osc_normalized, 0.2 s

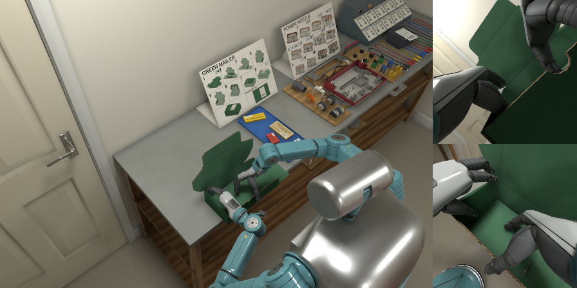R 470 -24 42, -45 30 -84, 89 25 -39, 95, tips 17 -9 123, 21 99 126, 5 102 125. L 519 94 63, 64 9 -77, -77 3 -64, 96, tips 26 8 124, 21 -103 125, 4 -102 125. Base. Camera -58 605 1336, 49 -42 -76, -66 -76 0

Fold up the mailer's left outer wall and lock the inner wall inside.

[0.000, -0.003, 0.003, 0.000, 0.000, 0.000, -0.90, -0.008, -0.003, 0.001, 0.000, 0.000, 0.000, 0.000, 0.000, 0.000, -0.005, 0.014, 0.018, 0.006, 0.055, -0.056, -0.95, -0.017, -0.007, 0.001, 0.000, 0.000, 0.000, 0.000, 0.000, 0.000, 0.000, 0.000, 0.000]
